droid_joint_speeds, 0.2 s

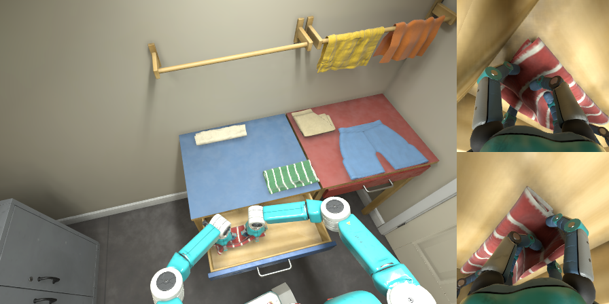R joints 68 23 -83 74 74 -71 -104, 465 -74 707, -2 2 -100, -98 18 2, 0, tips 0 9 107, 35 0 123, 0 15 122, -36 0 123. L joints 72 19 -87 65 80 -69 -128, 488 69 707, -3 0 -100, 99 -17 -3, 15, tips 0 3 114, 36 0 123, 0 -26 125, -36 0 123. Torso joints 408. Base. Camera 197 110 1868, 53 -18 -83, -39 -92 -5

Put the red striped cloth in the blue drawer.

[0.00, 0.00, 0.00, 0.00, 0.00, 0.00, 0.00, 1.00, 0.000, 0.001, 0.006, 0.000, 0.000, 0.000, 0.000, 0.000, 0.000, 0.000, 0.000, 0.000, 0.00, 0.00, 0.00, 0.00, 0.00, 0.00, 0.00, 0.80, 0.000, 0.000, 0.000, 0.000, 0.000, 0.000, 0.000, -0.031, 0.006, 0.000, 0.000, 0.000, 0.000, 0.000, 0.000, 0.00]
